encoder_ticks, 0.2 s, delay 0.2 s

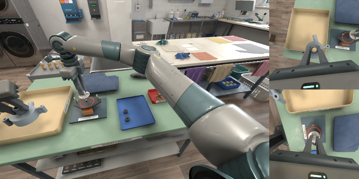R joints 92 7 -80 73 -91 101 3, 669 28 159, 0 -1 -100, 89 -46 0, 17. L joints 87 51 -67 123 -105 101 70, 601 267 202, 41 2 -91, 5 -100 0, 29. Torso joints 682. Base. Head -25 40. Camera 134 -33 557, 69 -33 -64, -43 -90 0
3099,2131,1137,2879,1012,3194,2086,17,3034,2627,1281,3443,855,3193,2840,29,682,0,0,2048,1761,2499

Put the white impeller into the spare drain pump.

3077,2132,1126,2886,996,3173,2088,0,3034,2628,1281,3443,855,3193,2839,19,682,0,0,2048,1761,2499
